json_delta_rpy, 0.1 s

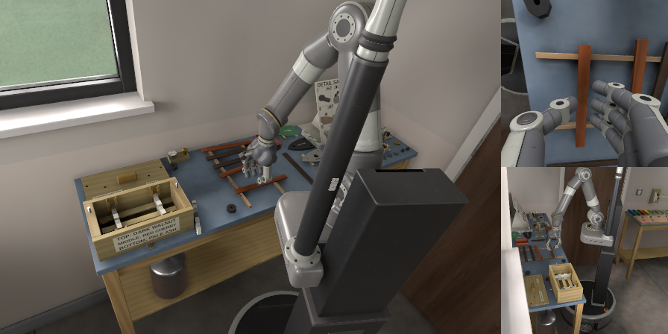R 396 184 69, 10 4 -99, 92 37 11, 20, tips 0 -23 176, 30 21 178, 0 20 178, -30 21 179. Base. Camera -500 416 866, 75 -17 -63, -13 -99 11

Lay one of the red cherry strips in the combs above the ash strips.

{"arm": {"position": {"x": 3.1, "y": -6.9, "z": -8.0}, "grip": 0.20}}
